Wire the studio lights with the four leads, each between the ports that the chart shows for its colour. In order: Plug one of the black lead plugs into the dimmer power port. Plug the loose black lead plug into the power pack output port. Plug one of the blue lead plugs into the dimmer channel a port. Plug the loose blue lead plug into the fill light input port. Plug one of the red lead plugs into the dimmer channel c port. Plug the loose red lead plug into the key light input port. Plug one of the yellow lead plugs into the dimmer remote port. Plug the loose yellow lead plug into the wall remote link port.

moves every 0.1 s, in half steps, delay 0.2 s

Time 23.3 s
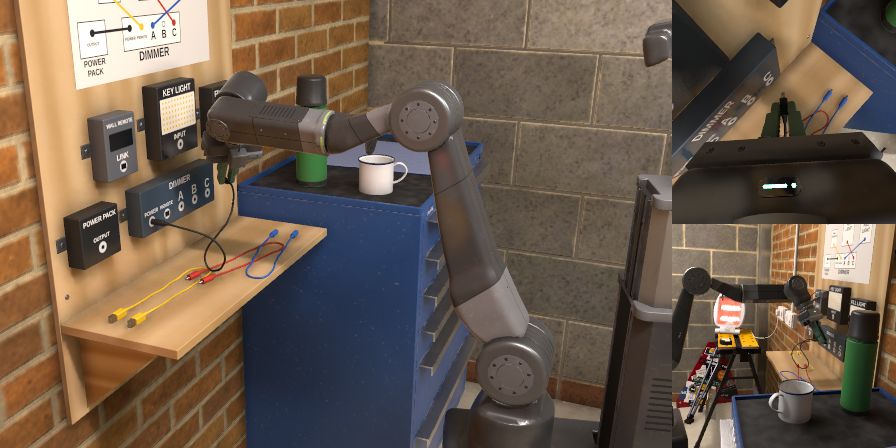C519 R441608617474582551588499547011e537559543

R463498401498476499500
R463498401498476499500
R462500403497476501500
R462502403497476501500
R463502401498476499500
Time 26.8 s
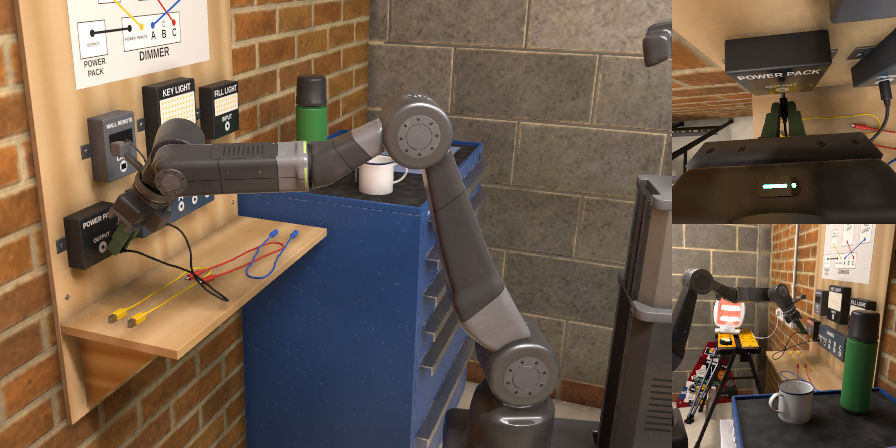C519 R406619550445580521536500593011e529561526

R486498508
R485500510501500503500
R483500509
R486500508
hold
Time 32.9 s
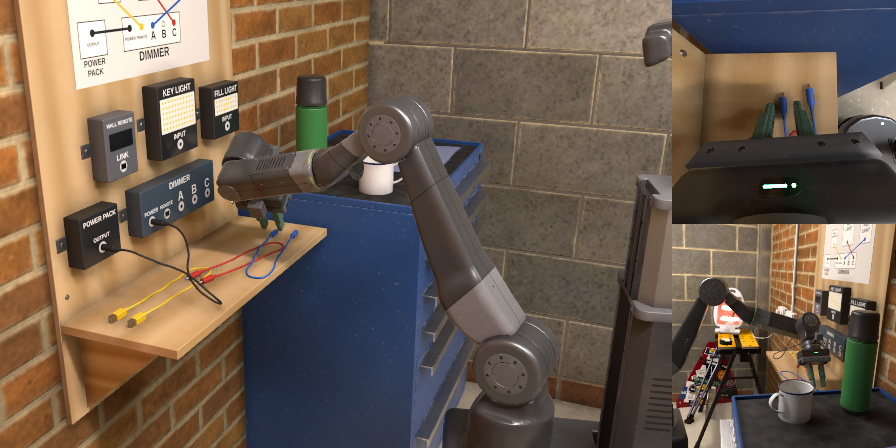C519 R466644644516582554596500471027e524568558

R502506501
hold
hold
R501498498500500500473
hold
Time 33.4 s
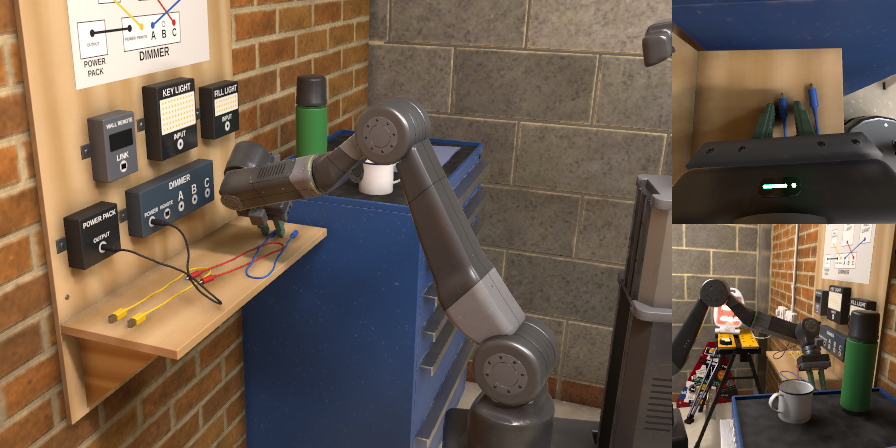C519 R466646644516582555596500471027e524568558

hold
hold
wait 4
R504492498500496500500
R502484497500492500500
R500472496502484501500
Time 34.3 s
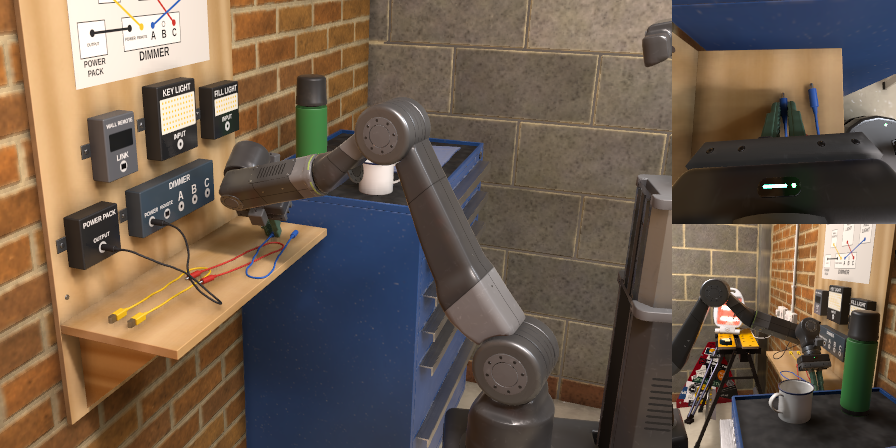C519 R466646644516582555596500472011e524568558

R498462492502476501500
R494452487500470500500
R488448481500468500500
R483448478500466500500
R481446477500464500500
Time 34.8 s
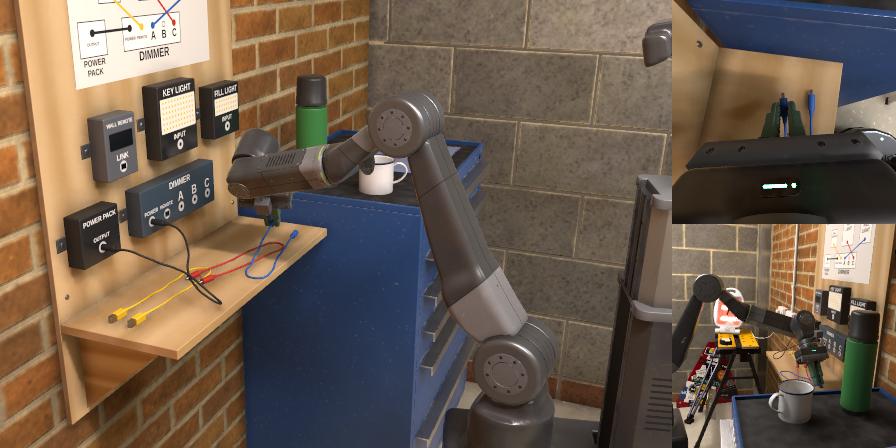C519 R464637642504582557600500493011e532563554

R480446474501464503500
R480448472501464503500
R479458469500464500500
R474466466500464500500
R471478459502464501500
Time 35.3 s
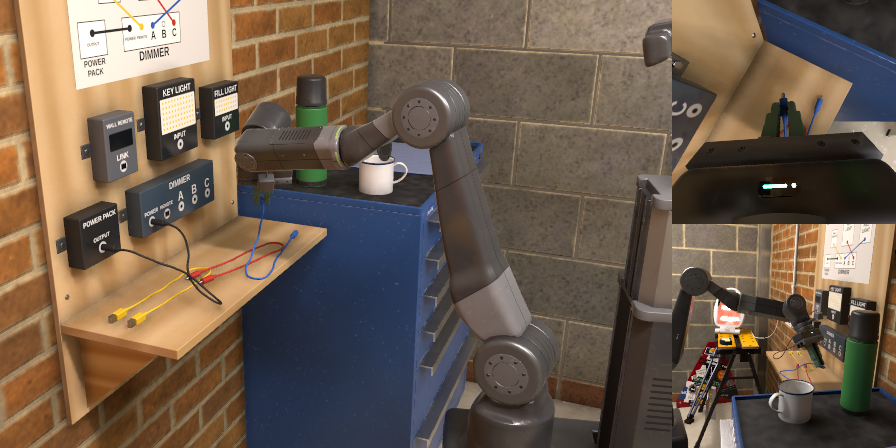C519 R459623636484582556596501527011e540558548

R467488453502464501500
R465496449500466500500
R465498449499466502500
R466498447499464502500
R464496446500464500500
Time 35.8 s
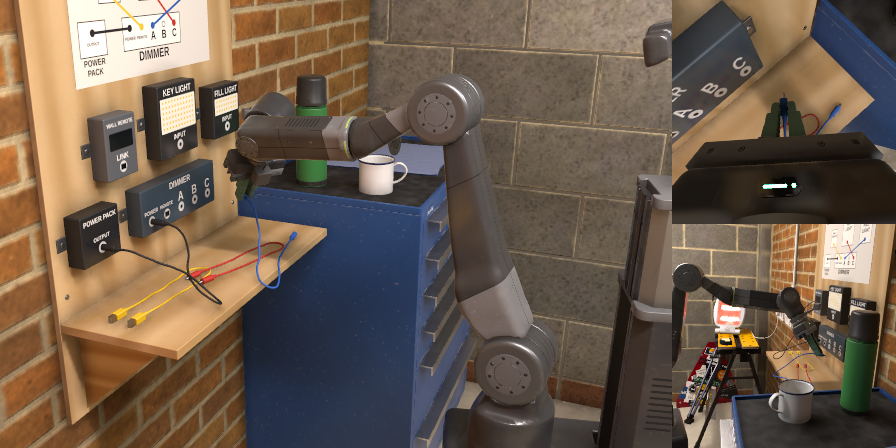C519 R449619624466581548582500558011e544556544

R464494446500464500500
R466494447500464500500
R468494456500468500500
R470494464499470502500
R472498477499474502500
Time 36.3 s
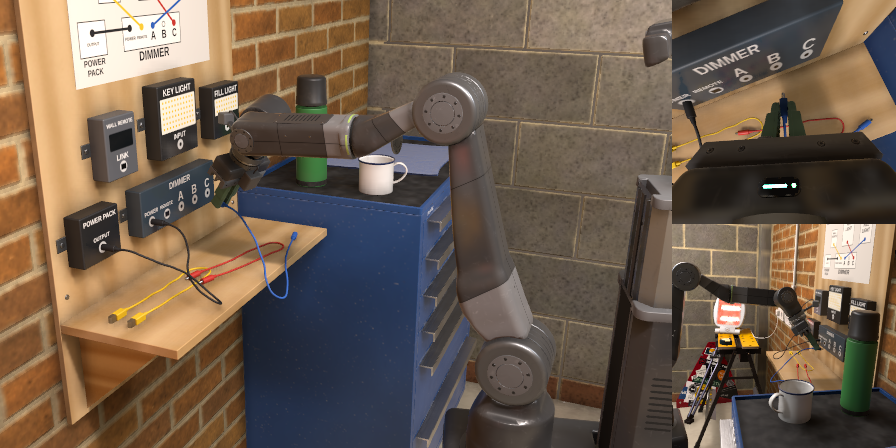C519 R439618609452581534557500582011e544556541

R474500489500480500500
R478502498500484500500
R483504501500488500500
R489502503502492501500
R495500501502494501500
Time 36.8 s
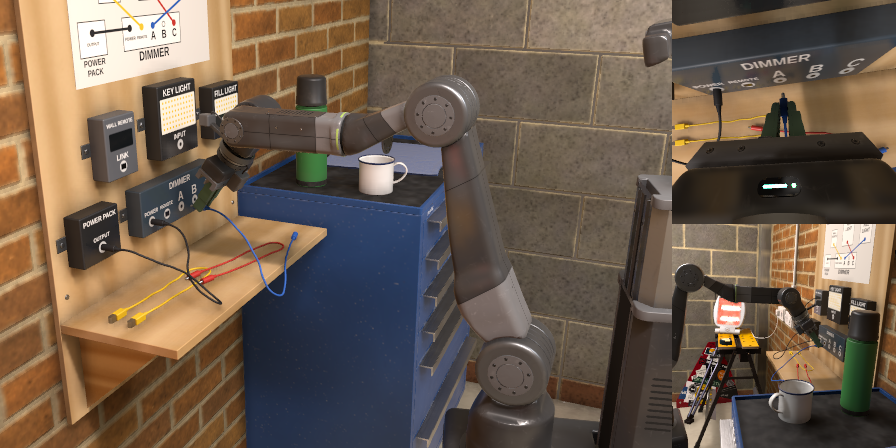C519 R432619605446581523539500592011e540557543

hold
hold
hold
hold
hold
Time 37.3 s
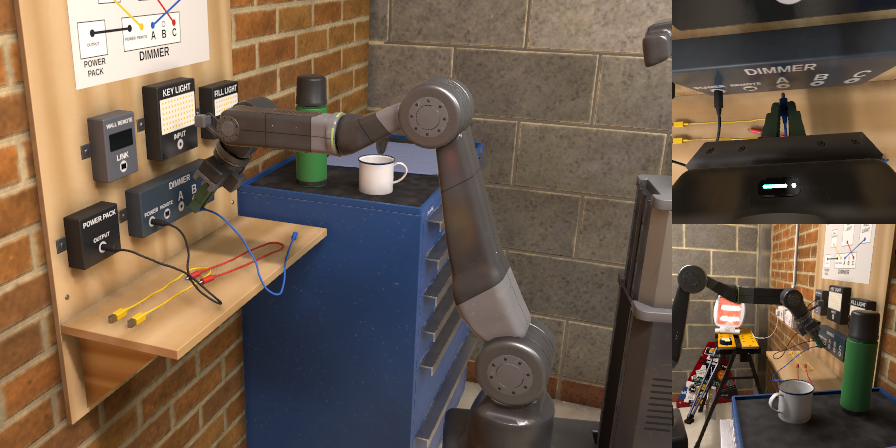C519 R430619606445581521536500593011e540558544

R499498502
R495498504500502500500
R491500504
R492498502
R492498502
R491498504
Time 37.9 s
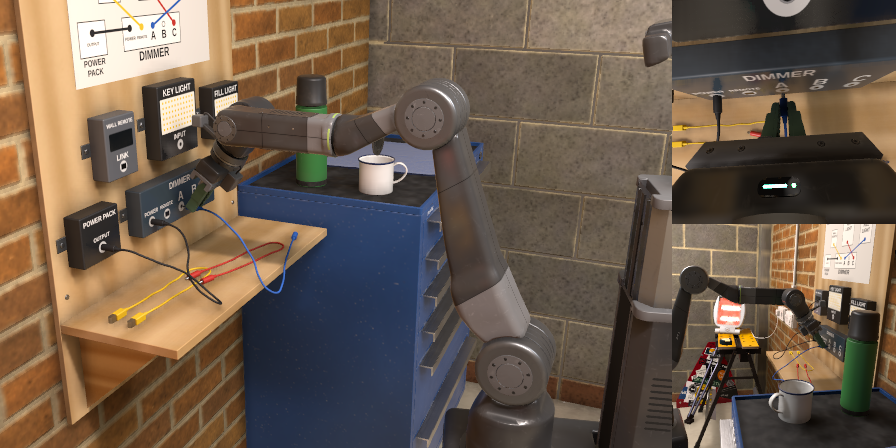C519 R428619607445581522537500593011e538558545

R488498505
R485498505
R485498505
R483500506
R485500505
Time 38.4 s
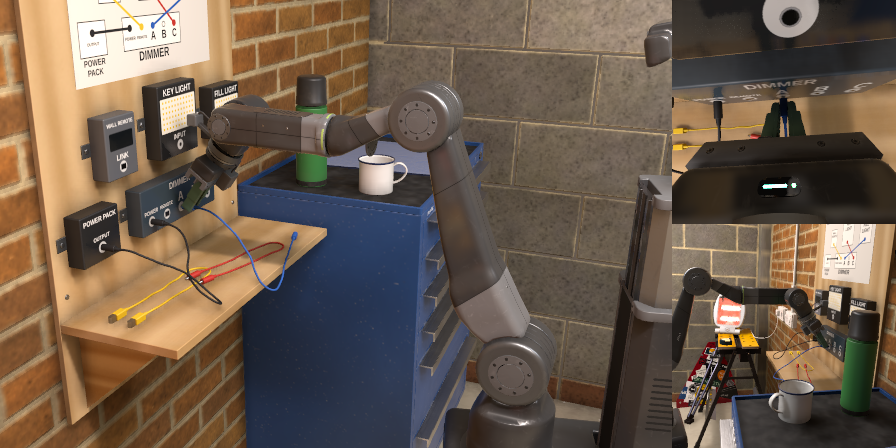C519 R426619607447582521537500593011e535560546

hold
hold
R496498502
R500498500501500503514
R501498498
hold
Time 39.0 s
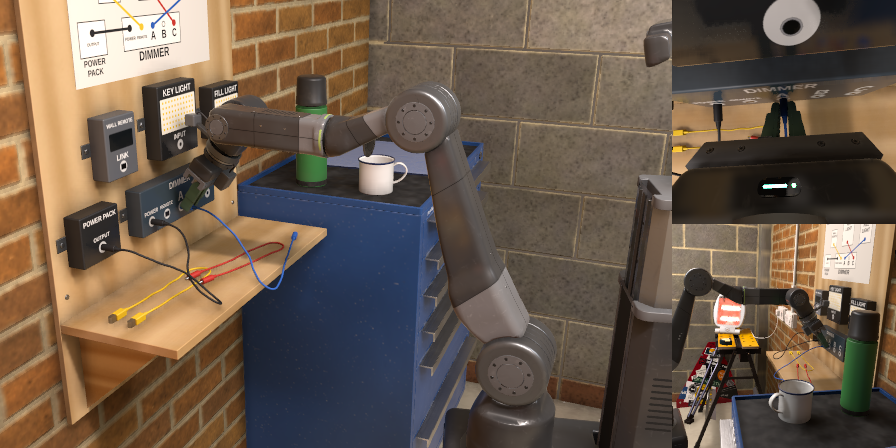C519 R426619608446582521537500593011e535560546

hold
R503498499
R507492500500504500500
R513484498500508500500
R523474500500514500500
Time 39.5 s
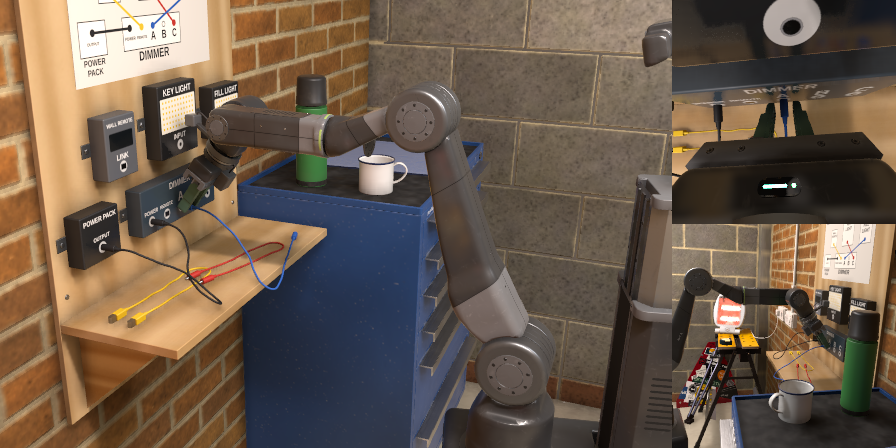C519 R426619608446581522538500593025e535560545

R535468507500522500500
R547464519502530501500
R557464529502534501500
R564470538500534500500
R567480544500536500500
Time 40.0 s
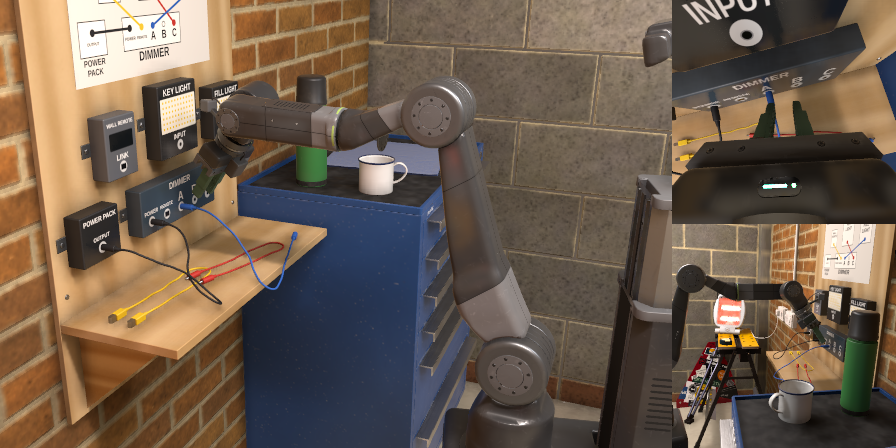C519 R436610612452581534558500581025e542556543

R570492546500536500500
R571498544500536500500
R571506544500536500500
R570510543500536500500
R564522540500536500500
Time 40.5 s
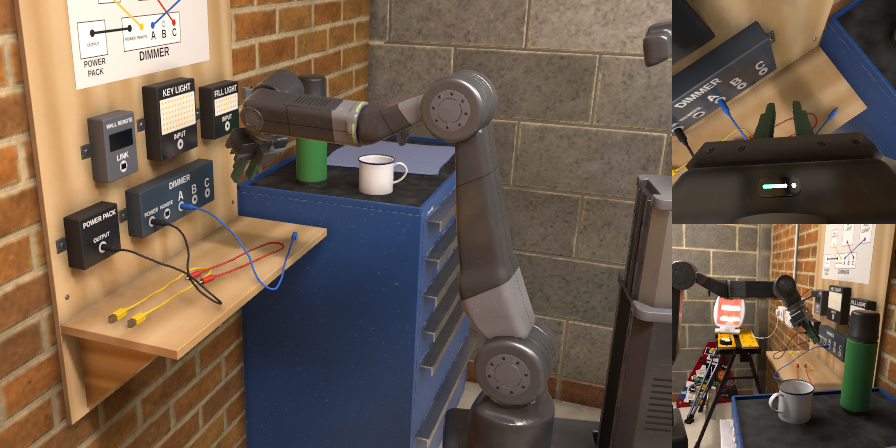C519 R455609625466581548582501557025e549554542

R556536535501536498500
R547550530501538498500
R543562525500538500500
R541566522500536500500
R537566520500534500500
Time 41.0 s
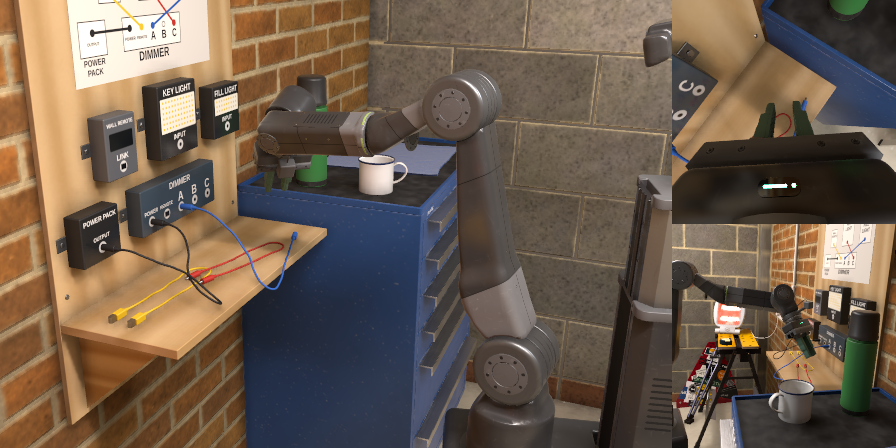C519 R470620635485581557597500525025e548555545

R529560515500530500500
R521552508500526500500
R514542504500520500500
R509532501501514498500
R504520498501510498500
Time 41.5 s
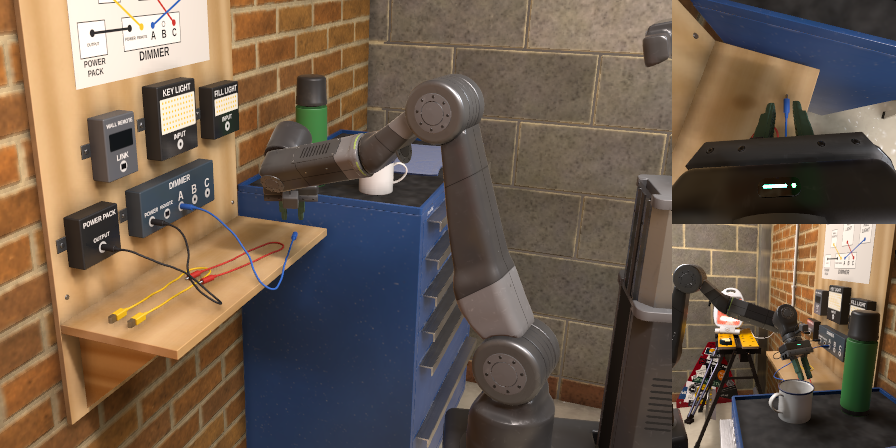C519 R477636639501581558600501498025e542558549

R501510498500506500500
R501504498
hold
hold
hold
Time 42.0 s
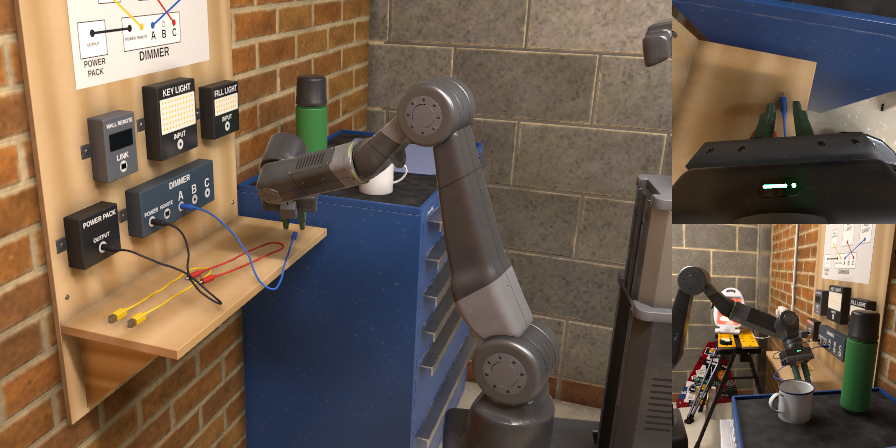C519 R477640639504581558600500493025e540559550

hold
R502504501
R501512503
R501520505
R503526506
R501522505
R501514503502500501500
hold
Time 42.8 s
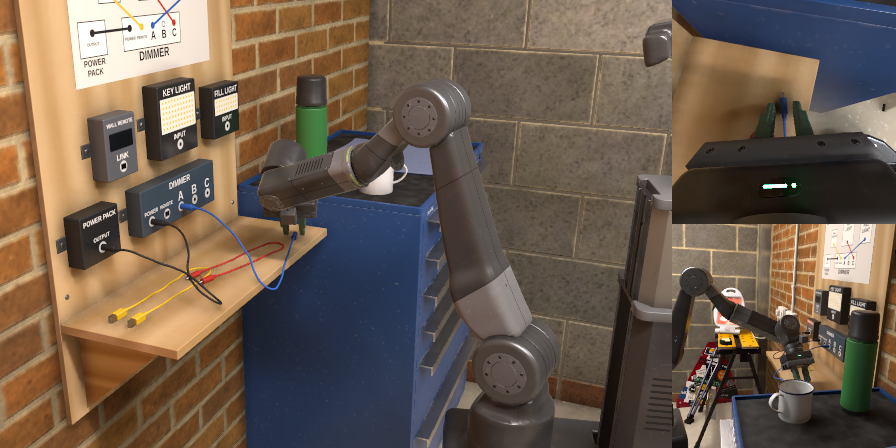C519 R477645640504581558600500493025e538560552

R503500499
hold
R501498498500500500476
hold
hold
hold
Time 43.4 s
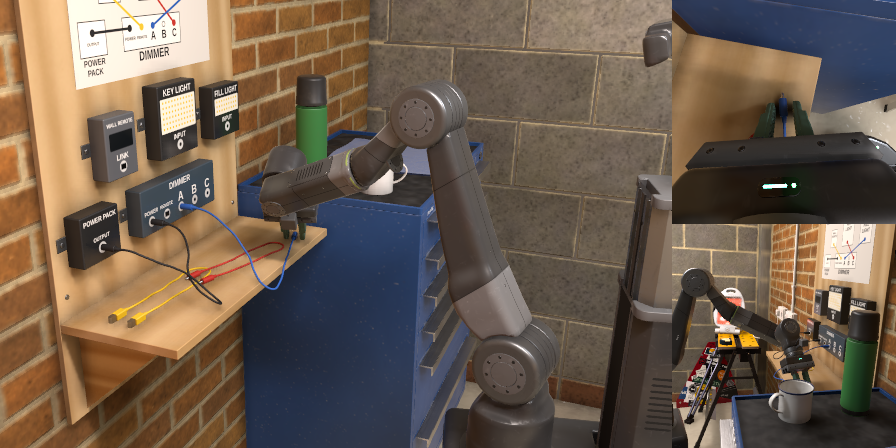C519 R477646641504581559600500493025e538560553

hold
hold
hold
hold
R502492497500496500500
R502484497500492500500
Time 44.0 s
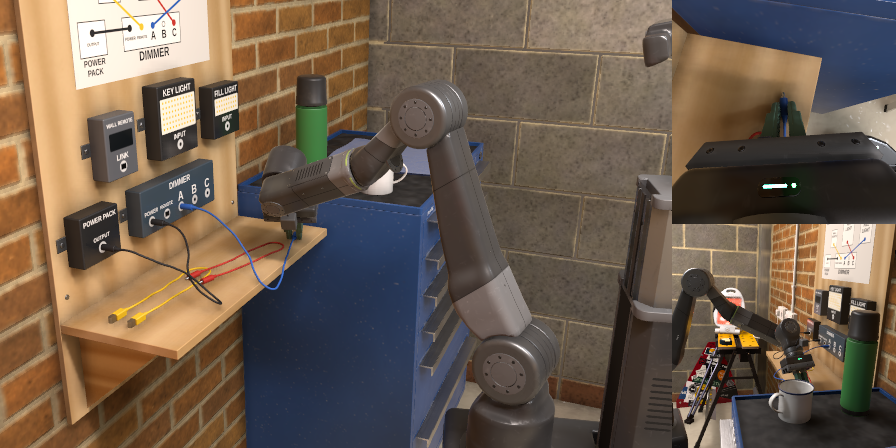C519 R477646641504581559600500493011e538560553

R501470498500486500500
R497456501500478500500
R495444501500472500500
R489436503500468500500
R486432504500466500500
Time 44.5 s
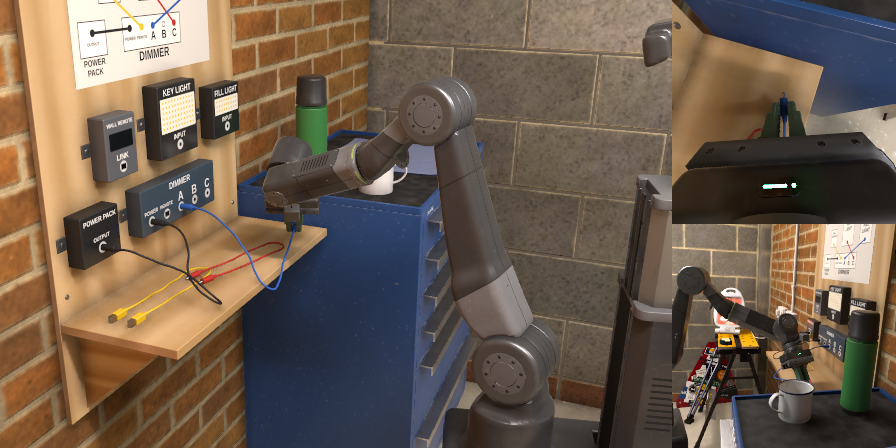C519 R477639641496581558600500507011e543557550

R483432506500464500500
R480434507500464500500
R478434506500466500500
R475436506500466500500
R472440512500464500500
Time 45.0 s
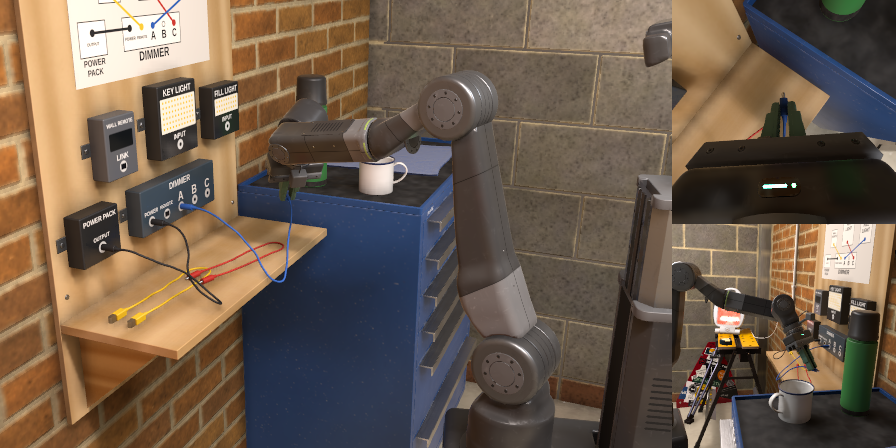C519 R472621643477581554592500539011e549555548

R469444514500464500500
R467444513500466500500
R467442513499466502500
R468442511499466502500
R471442511502466501500
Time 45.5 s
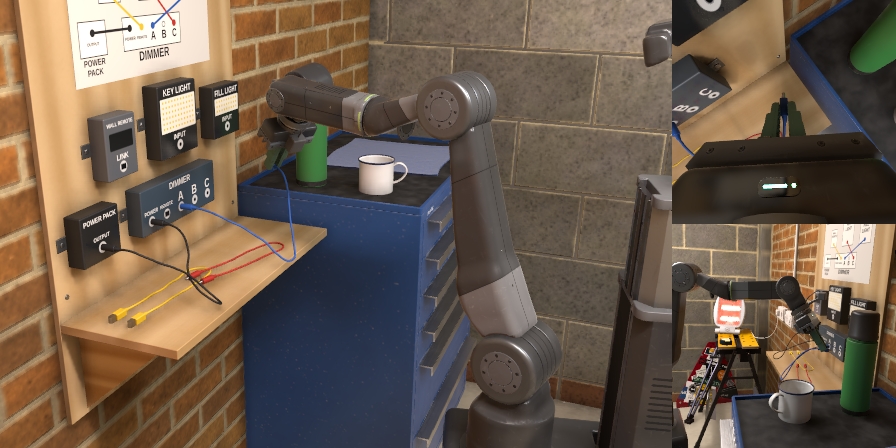C519 R463605646461581543574500567011e546557553

R473442507502466501500
R475448506500468500500
R477458507500472500500
R477474507500478500500
R478486506500482500500
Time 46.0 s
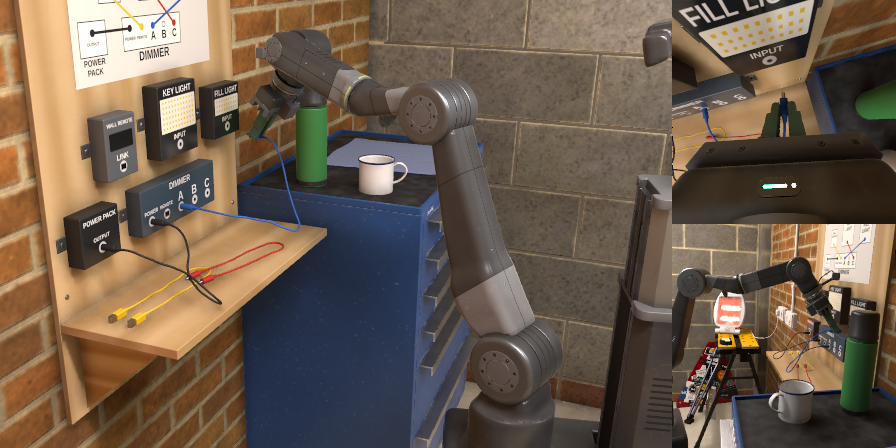C519 R455590649449581528549500587011e539562562

R481494505500486500500
R485500503499490502500
R488502500499494502500
R494498499502496501500
R498498499
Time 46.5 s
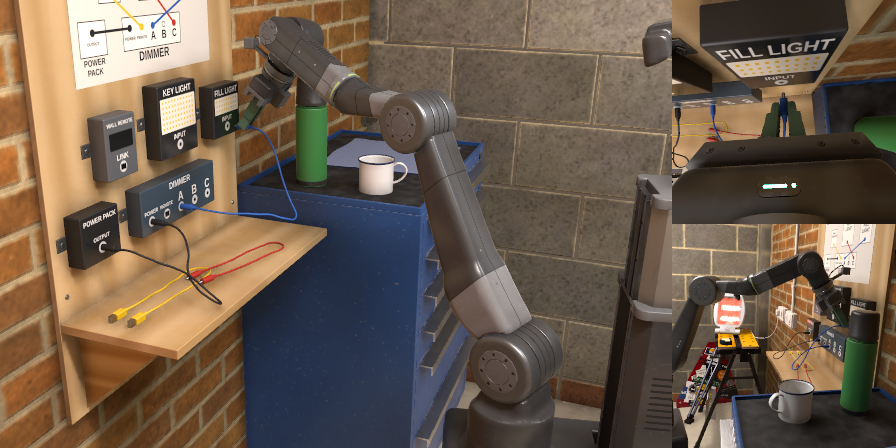C519 R449588651446582520536501593011e534567568

R501498498500500500500
hold
hold
hold
R498498499
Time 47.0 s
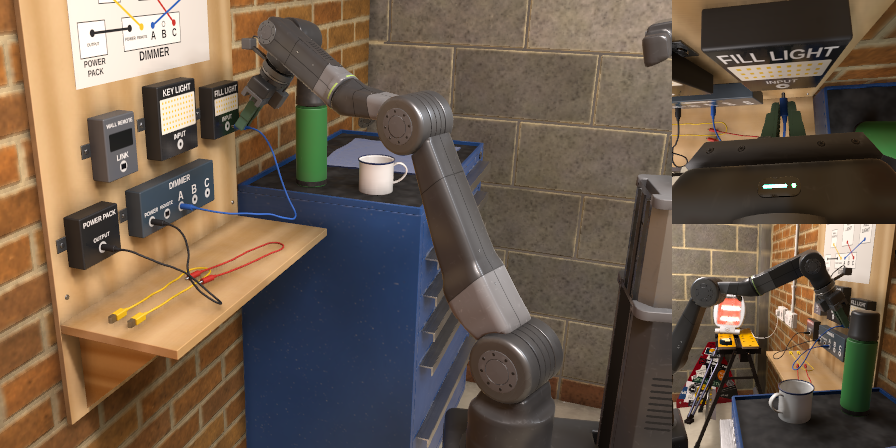C519 R448588651445581520535500594011e534567568

R496498500502502501500
R492500502
R490496501
R489498503499500502500
R490498501
R489498503
